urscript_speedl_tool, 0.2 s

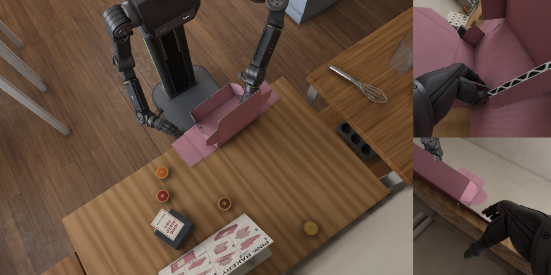R -271 1383 584, 77 36 -53, 29 -93 -21, 81, tips 13 -11 103, 18 88 105, 4 90 106, -10 90 102, -23 88 86. L 68 1328 658, 9 99 -13, 50 6 86, 0, tips 10 -33 103, 17 -41 104, 2 -43 103, -10 -44 101, -23 -44 91. Base. Camera 2122, -8 93 37, 100 9 0

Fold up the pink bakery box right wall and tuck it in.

speedl(in_tool([0.003, -0.012, 0.015, -0.06, 0.01, -0.03]), a=5) # right
rq_move(1) # right
set_thumb([0.000, 0.000, 0.000]) # right
set_index([0.000, 0.000, 0.000]) # right
set_middle([0.000, 0.000, 0.000]) # right
set_ring([0.000, 0.000, 0.000]) # right
set_little([0.000, 0.000, 0.000]) # right
speedl(in_tool([0.000, 0.000, 0.000, 0.00, 0.00, 0.00]), a=5) # left
rq_move(255) # left
set_thumb([0.000, 0.000, 0.000]) # left
set_index([0.000, 0.000, 0.000]) # left
set_middle([0.000, 0.000, 0.000]) # left
set_ring([0.000, 0.000, 0.000]) # left
set_little([0.000, 0.000, 0.000]) # left
set_base([0.000, 0.000, 0.00])
